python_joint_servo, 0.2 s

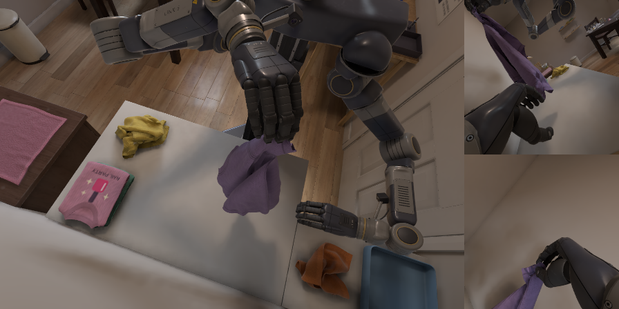R joints 28 108 -49 106 59 -64 51, 463 61 1331, 55 47 -69, 53 44 72, 2, tips 16 42 122, 21 59 125, 4 60 124, -13 56 122, -27 58 110. L joints 70 64 -75 72 127 -93 -86, 447 261 943, 2 -50 -87, -2 87 -50, 55, tips 15 -12 124, 21 -82 125, 4 -82 125, -13 -82 122, -28 -85 109. Torso joints 547. Base. Camera 657 34 1615, -41 -9 -91, -37 92 7
right.servo_j([0.489, 1.884, -0.859, 1.846, 1.031, -1.111, 0.894])
right.gripper.move(0.002)
right.move_thumb(0.016, 0.042, 0.122)
right.move_index(0.021, 0.059, 0.125)
right.move_middle(0.004, 0.060, 0.124)
right.move_ring(-0.013, 0.056, 0.122)
right.move_little(-0.027, 0.058, 0.110)
left.servo_j([1.214, 1.113, -1.302, 1.259, 2.223, -1.617, -1.497])
left.gripper.move(0.055)
left.move_thumb(0.015, -0.012, 0.124)
left.move_index(0.021, -0.082, 0.125)
left.move_middle(0.004, -0.082, 0.125)
left.move_ring(-0.013, -0.082, 0.122)
left.move_little(-0.028, -0.085, 0.109)
torso.move(0.547)
base.move(0.000, 0.000, 0.000)

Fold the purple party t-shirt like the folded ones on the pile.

right.servo_j([0.404, 1.911, -0.895, 1.835, 0.910, -1.246, 0.989])
right.gripper.move(0.001)
right.move_thumb(0.016, 0.046, 0.121)
right.move_index(0.021, 0.056, 0.123)
right.move_middle(0.004, 0.059, 0.124)
right.move_ring(-0.013, 0.057, 0.122)
left.servo_j([1.221, 1.135, -1.313, 1.279, 2.195, -1.607, -1.485])
left.gripper.move(0.056)
left.move_ring(-0.013, -0.083, 0.122)
